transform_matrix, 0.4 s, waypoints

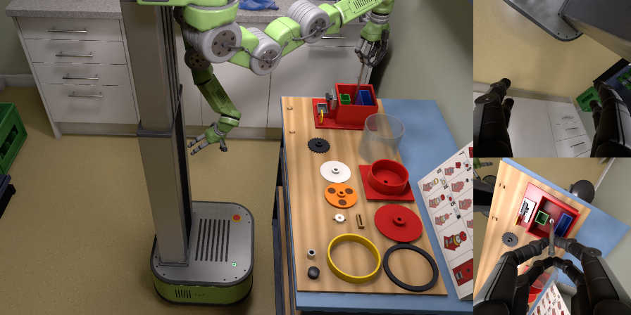R 584 155 1116, 0 0 -100, 88 47 0, 4, tips 19 -10 146, 18 10 146, -18 6 146, -18 -4 145. L -2 258 590, -44 24 -87, -80 -55 25, 126, tips 18 74 147, 18 -74 147, -18 -74 147, -18 74 147. Base. Camera 177 -1184 1939, -2 71 -70, 100 4 1
right matrix: -0.470 0.882 0.003 0.584 0.882 0.470 -0.004 0.155 -0.005 0.001 -1.000 1.116; gripper: 0.004; thumb: 0.019 -0.010 0.146; index: 0.018 0.010 0.146; middle: -0.018 0.006 0.146; ring: -0.018 -0.004 0.145
left matrix: 0.414 -0.798 -0.437 -0.002 -0.802 -0.547 0.240 0.258 -0.431 0.252 -0.867 0.590; gripper: 0.126; thumb: 0.018 0.074 0.147; index: 0.018 -0.074 0.147; middle: -0.018 -0.074 0.147; ring: -0.018 0.074 0.147
base: 0.000 0.000 0.000

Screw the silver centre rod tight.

right matrix: 0.427 0.904 -0.002 0.567 0.904 -0.427 -0.006 0.155 -0.006 0.001 -1.000 1.116; gripper: 0.000; thumb: 0.019 0.004 0.139; index: 0.018 -0.012 0.135; middle: -0.018 -0.014 0.135; ring: -0.018 0.016 0.134
left matrix: 0.414 -0.798 -0.438 -0.002 -0.802 -0.547 0.240 0.258 -0.431 0.252 -0.866 0.590
